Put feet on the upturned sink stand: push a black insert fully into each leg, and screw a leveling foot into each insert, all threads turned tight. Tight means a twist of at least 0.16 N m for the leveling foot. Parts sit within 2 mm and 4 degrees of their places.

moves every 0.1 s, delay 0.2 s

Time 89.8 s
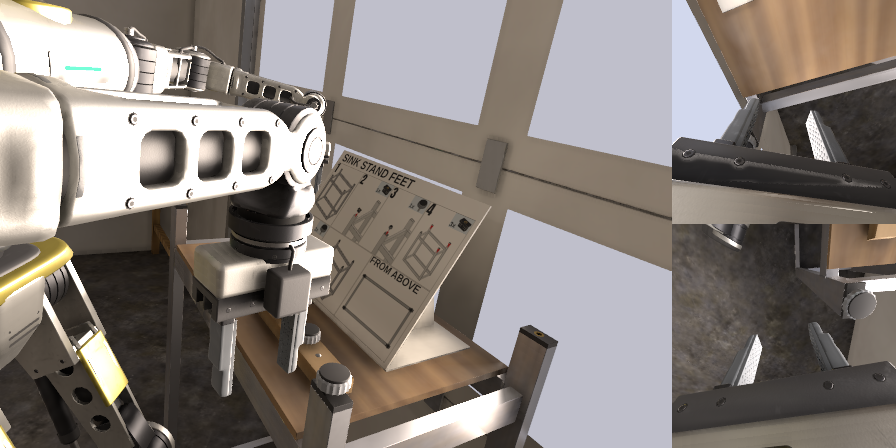C518 R485571333501600501568499573058e447513271 L486576526500600501401500488058e414511518

R470498475500479501500 L481505449499471500500
R481500484500487501500 L483505449499470501500
R492501493 L485505448499469501500
L489506447499468500500
L493505447499466500500
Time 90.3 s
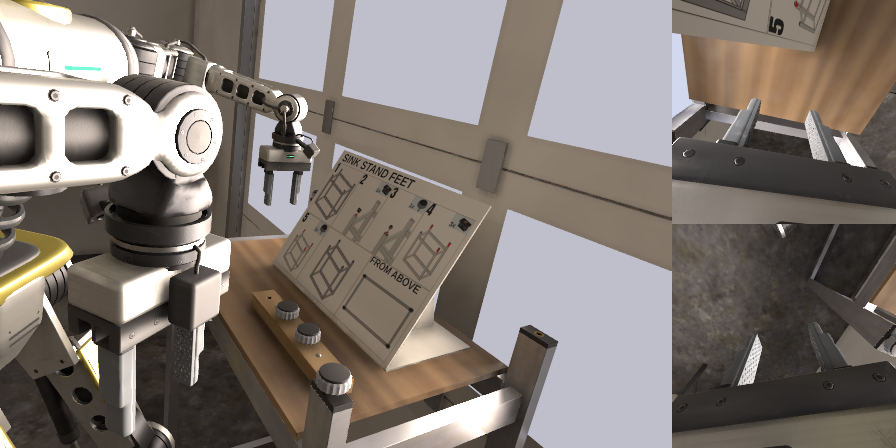C518 R471570322500600500541500591058e431512262 L477578502500600501417500444055e408509518

L498504446499465500500
L503504446500463500500
L507504447500462500500
L511504448499462500500
L516504448499463500500
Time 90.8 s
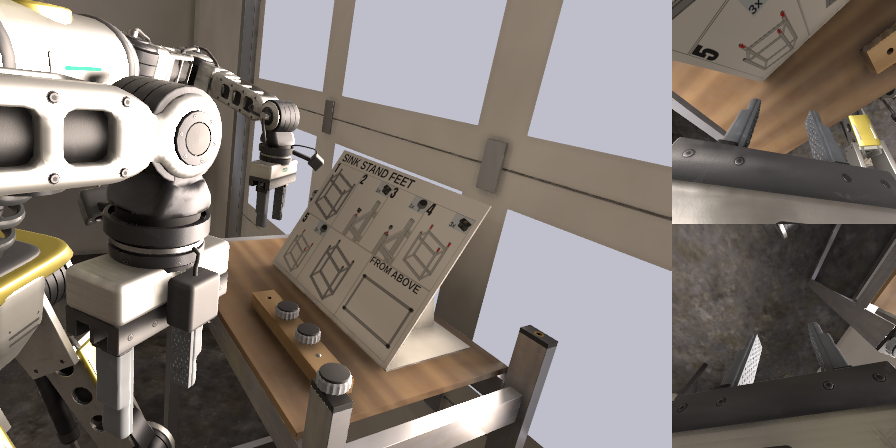C518 R471570322500600500541500591058e430513262 L475581473500600501468501405055e418511518

L518504449500464500500e561500481
Re499497500 L520505450500466500500e561492475
L522504450500466500500
L520507449499467500500
L519508450499469500500
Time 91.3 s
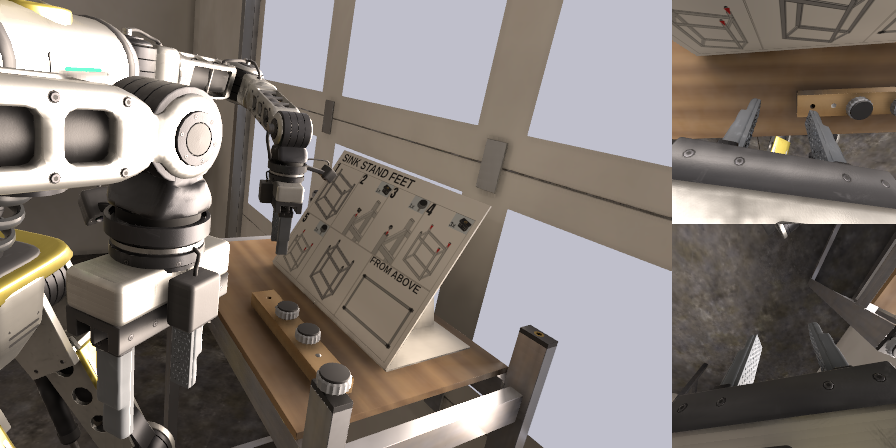C518 R471570322500600500541500591058e430512262 L484583446500600501532501405055e448514510

L519508450500470500500
L519509450500471500500
L520510451500472499500
L519511452499473499500e527508455
L516511457499477499500e520508461
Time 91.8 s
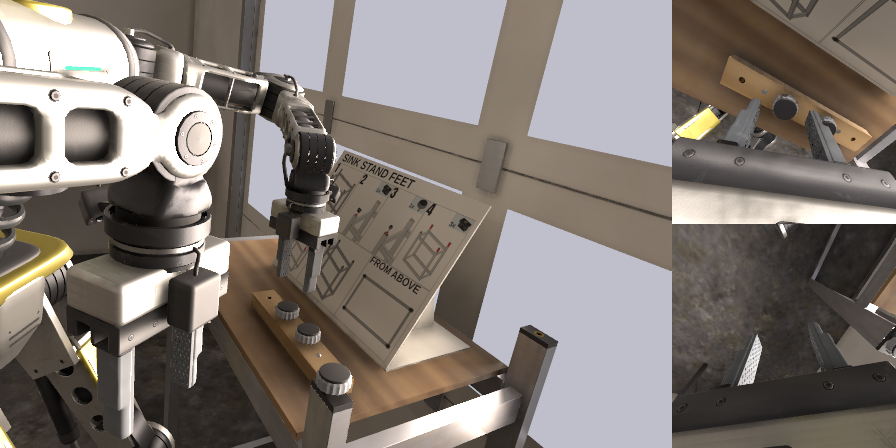C518 R471570322500600500541500591058e430512262 L495587419499600500577501436055e472518489

L512511468500483499500
L508509481500489500500
L504504492
hold
hold
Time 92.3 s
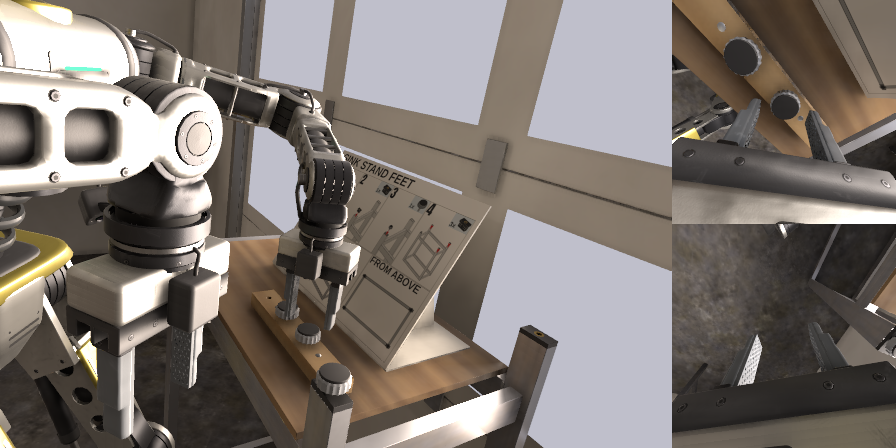C518 R471570322500600500541500591058e430512262 L501593401499600500594501465055e482524469

L500506501
L500513501
L500515501
L500513500
L499508500
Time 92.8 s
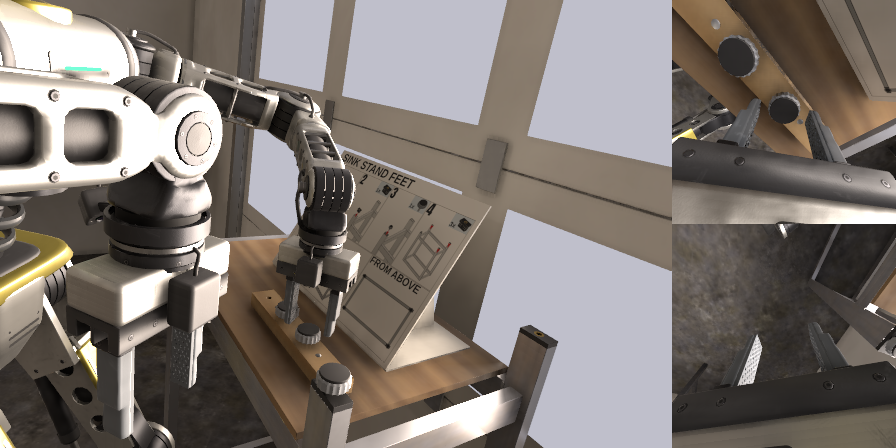C518 R471570322500600500541500591058e430512262 L501596402500600500594500465055e482525469

hold
hold
L501500500500500499460
L501500500500500500460
L500501500500500500462
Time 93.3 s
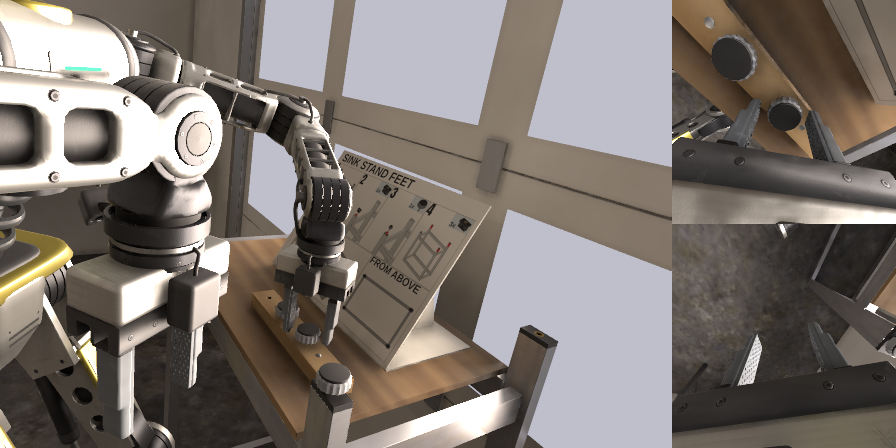C518 R471570322500600500541500591058e430512262 L501599402500600500593500464049e482527469

hold
hold
hold
L500490500
L501478501500499500500
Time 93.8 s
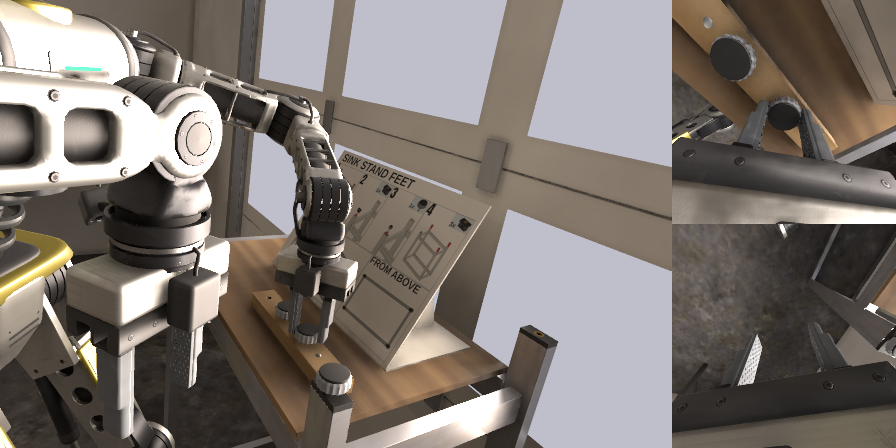C518 R471570322500600500541500591058e430512262 L501599402500600500593500464037e482527469

L506467508500494500500
L511462515500488500500
L516458521500485500500
L517457523500484500500
L515463519500486501500
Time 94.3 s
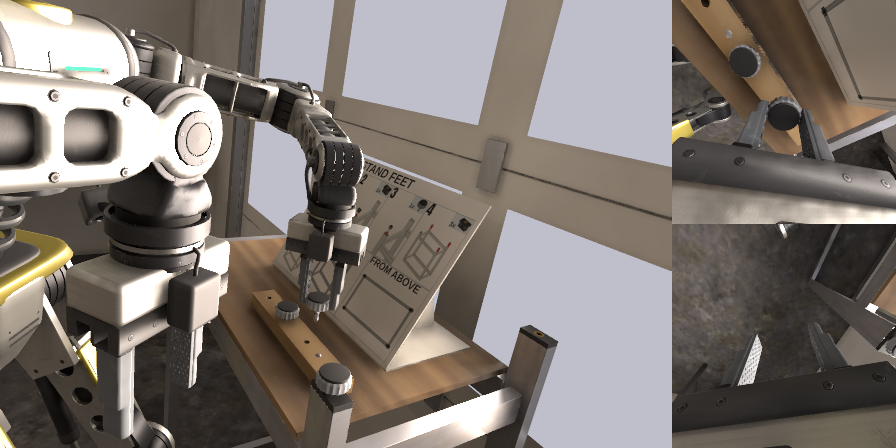C518 R471570322500600500541500591058e430512262 L505584406501600500597499476037e481521473

L511472514500489501500e497483508
L506485507500494500500
hold
hold
L500500500
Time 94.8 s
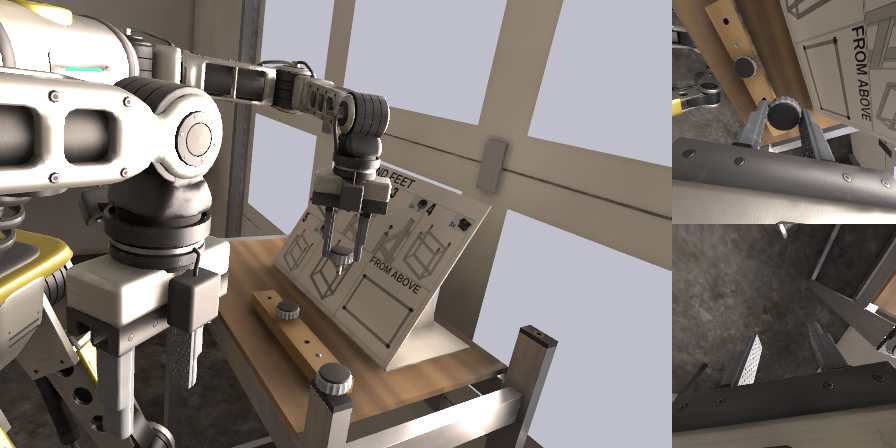C518 R471570322500600500541500591058e430512262 L510570413500600499600500495037e479512479

hold
B500500502
B500500508
B500500516
B500500525
L500500501 B500500534
B500500542
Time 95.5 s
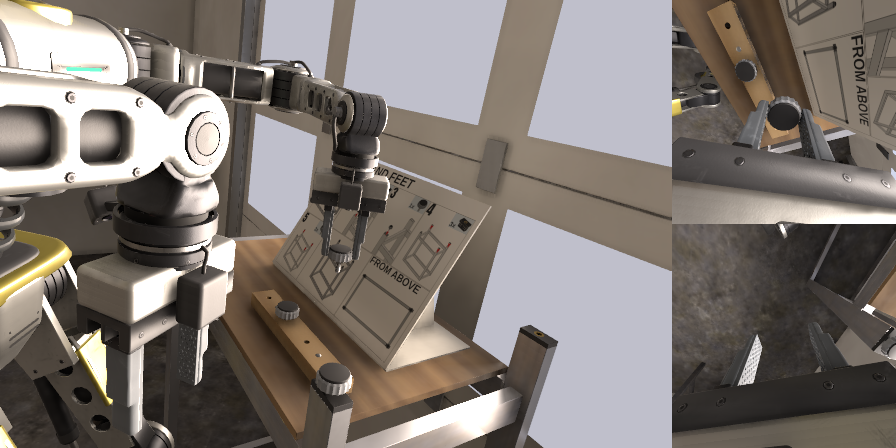C518 R473570324500600500539500592058e433512263 L510570416500600500600500497037e477512481

B500500550
B500500557
R500500501 B500500563
L500500501 B500500568
B500500572
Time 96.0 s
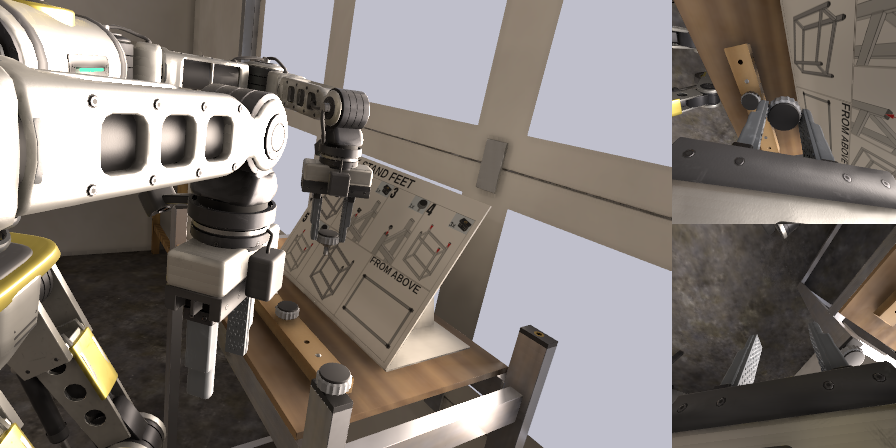C518 R482570337500600500523500597058e454512271 L504570434500600500599500514037e461512493

B500500576
B500500580
B500500582
L499500500 B500500583
B500500583
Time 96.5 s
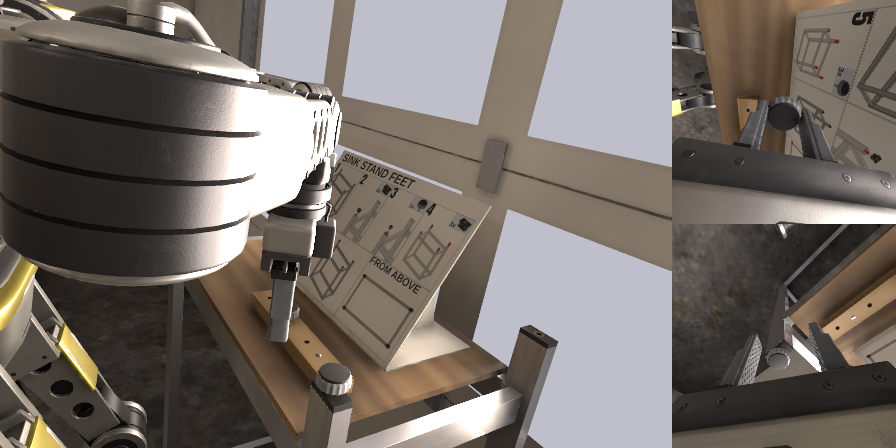C518 R494570365500600500493500600058e490512297 L485570465500600500590500543037e423512508

B500500582
B500500580
B500500578
B500500574
B500500570
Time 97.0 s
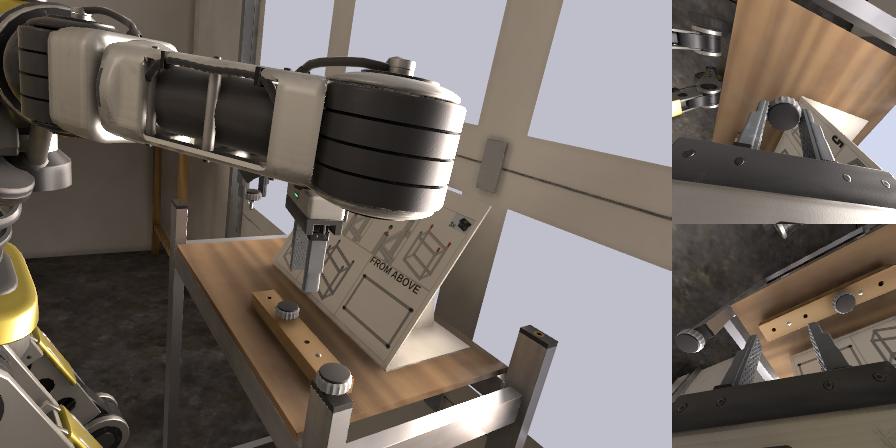C518 R497570393500600500466500594058e510512322 L461570486501600500575500566037e393512511

B500500564
L501500500 B500500558
B500500552
B500500545
B500500537
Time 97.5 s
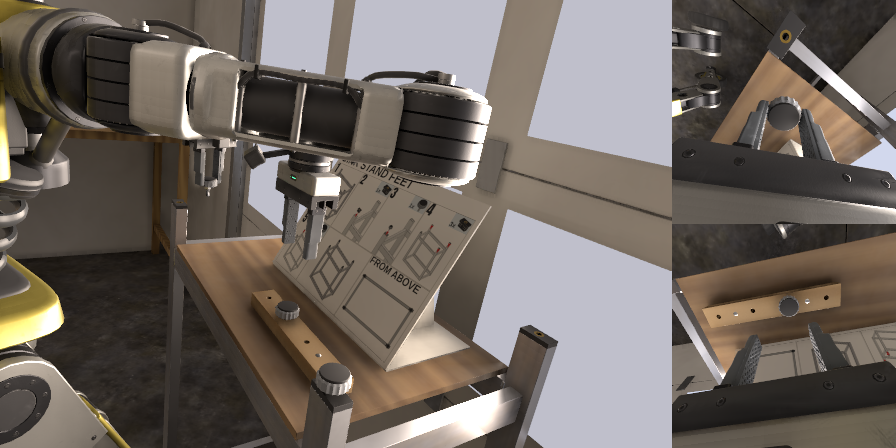C518 R493570418500600500443500582058e523512352 L434570499501600500556500583037e362512506

B500500528
R501500499 B500500519
L501500500 B500500511
hold
L501499499
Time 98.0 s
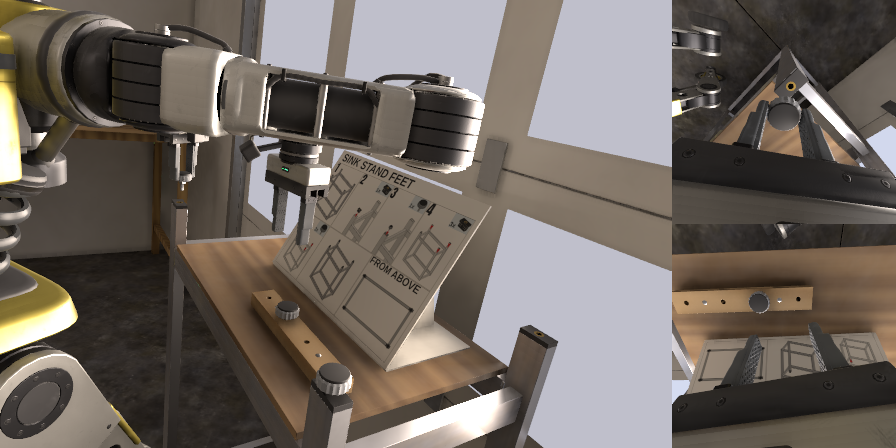C518 R488570430500600500433500574058e527512368 L420570503501600500545500589037e348512500

hold
hold
hold
R501508496500500500497 L506503505500496500500
R503516491 L512507511500492500500
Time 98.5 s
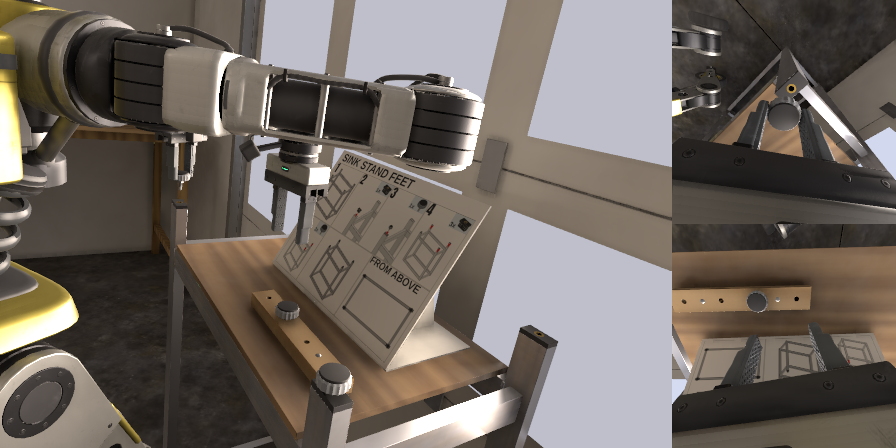C518 R488570430500600500433500574058e527512369 L420570503500600500545500590037e348512500

R504526485 L514509512500491500500
R505532482 L512508511500492500500
R505535480 L507504507
R505534481 L503501502
R504527484
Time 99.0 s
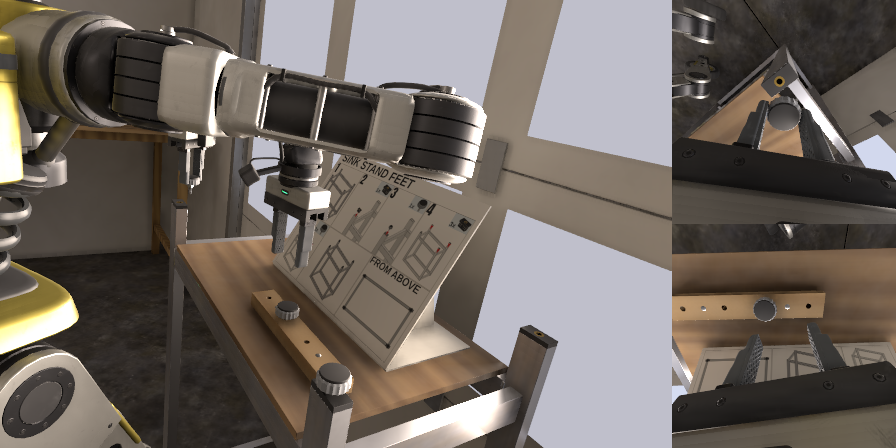C518 R490580425500600500433500574055e526515363 L425573507500600500534500594037e353514500

R503519489 L500500500
R502510495
hold
hold
hold
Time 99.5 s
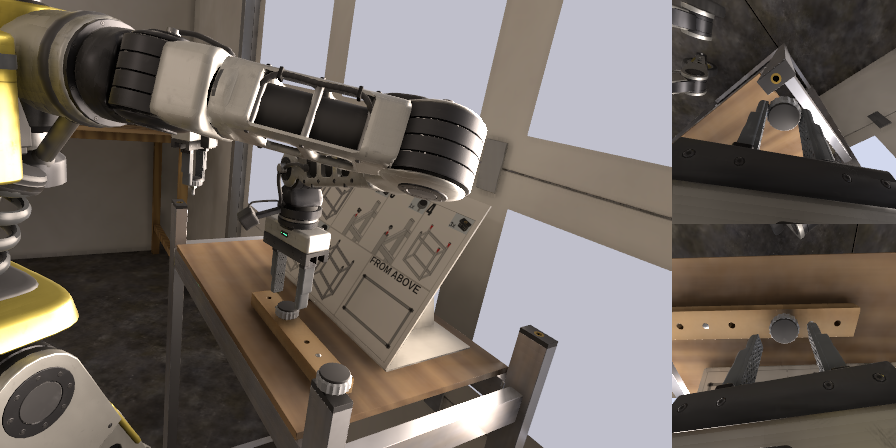C518 R492593417500600500432500574055e524517357 L426573508500600500533500594037e354514500

R500506501 L492500497500499500500
R500512501 L484502495
R500514501 L483506495
R500513500500500500460 L487510496
R500509500500500500460 L493510497
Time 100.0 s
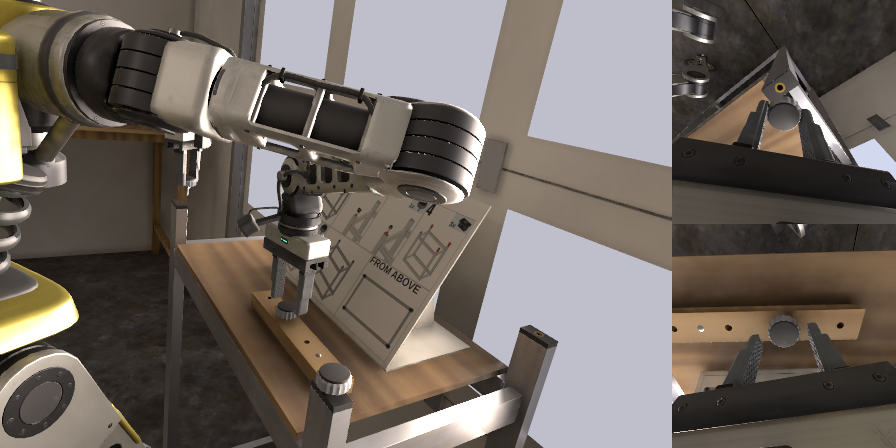C518 R492597418500600500432500574055e525518358 L421574506501600500532500595037e349514500

R500503500500500500460 L497508499
L500508500
L501508500
L500505500
hold
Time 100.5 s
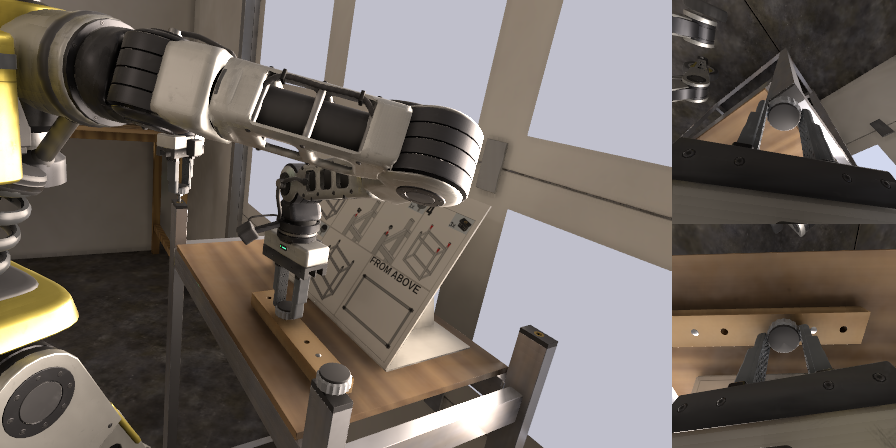C518 R492598418500600500432500574037e525518359 L419579506500600500532500595037e347516500

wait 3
L501500500
hold
L501500500
L501500500
hold
hold
R500492500
R501481499
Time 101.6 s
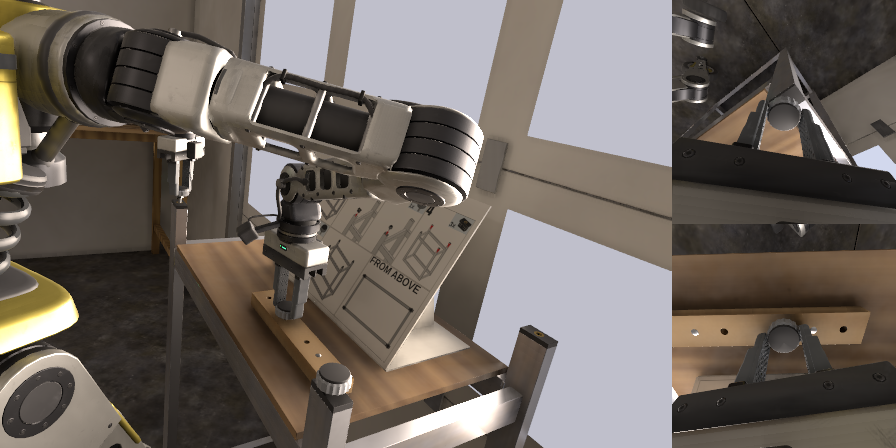C518 R492598418500600500432500574037e525519359 L419580506500600500532500595037e347517500

R506469497
R513462495
R523460491
R531462487
R537465484
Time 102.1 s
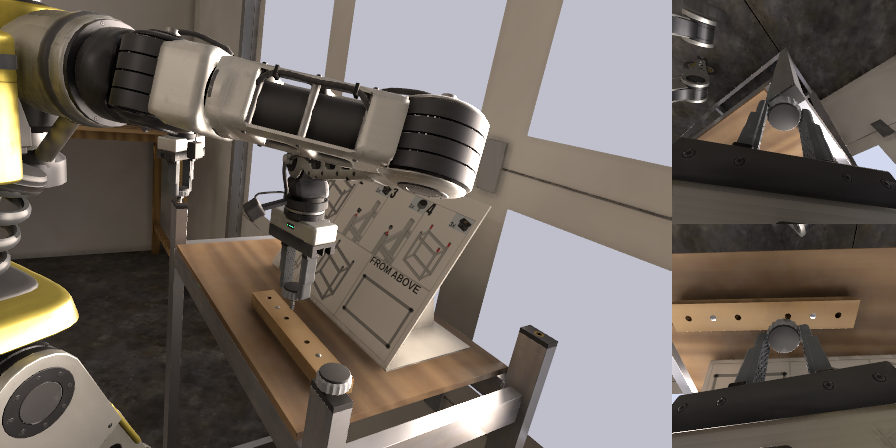C518 R495587417500600500433500574037e523515353 L419580506500600500532500595037e347517500

R540467484
R542470484500501500500
R543472484500502500500e491501483
R545473484499503499500e494502489
R546475485499503499500e497501494
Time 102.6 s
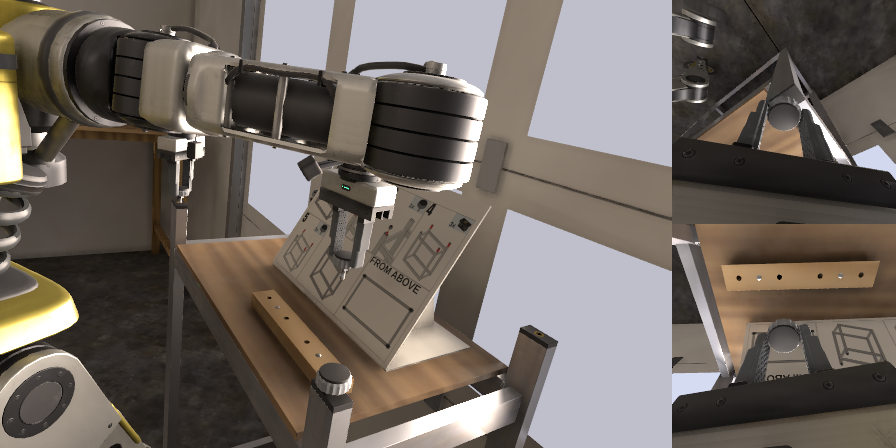C518 R514568409499600500433499574037e516510337 L419580506500600500532500595037e347517500

R547478486500504500500e500500499
R549482487500505500500e502501504
R551488490500505499500
R553494493499504499500
R554501496499504499500
